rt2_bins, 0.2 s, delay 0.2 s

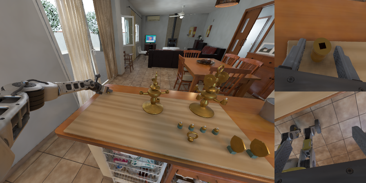R 340 -300 217, 0 0 -100, 0 -100 0, 110. L 662 492 38, 79 -5 -62, -6 -100 0, 52. Base. Head 20 31. Camera 124 31 429, 80 30 -52, 35 -94 0

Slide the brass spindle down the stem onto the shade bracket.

0 128 128 128 128 128 128 0 128 128 128 128 128 128 218 128 128 128 128 128
